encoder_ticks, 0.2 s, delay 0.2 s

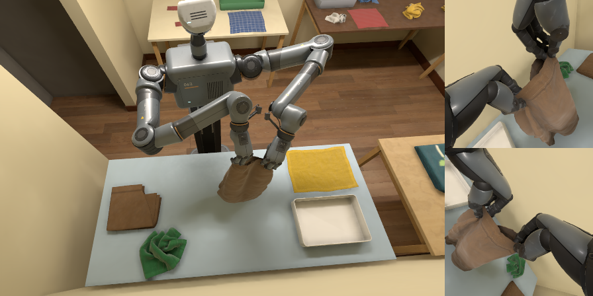R joints 84 26 -58 114 58 -114 80, 471 83 581, -3 -22 -98, 99 15 -7, 0, tips 18 44 121, 24 55 124, 6 54 123, -13 50 121. L joints 54 105 -49 139 93 -39 33, 492 190 530, -3 -22 -98, -89 44 -7, 2, tips 16 -34 124, 24 -51 125, 6 -54 126, -13 -48 121. Torso joints 909. Base. Camera 811 -45 1329, -46 8 -88, 19 98 0
3008,2341,1386,3350,2705,746,2953,0,18,44,121,24,55,124,6,54,123,-13,50,121,2662,3243,1496,3629,3112,1600,2429,2,16,-34,124,24,-51,125,6,-54,126,-13,-48,121,909,0,0,2048

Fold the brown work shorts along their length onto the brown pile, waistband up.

3008,2341,1386,3350,2705,745,2954,0,21,68,109,22,37,116,6,47,120,-13,51,121,2662,3244,1497,3629,3113,1600,2429,0,21,-71,107,22,-29,114,6,-40,119,-13,-48,121,909,0,0,2048
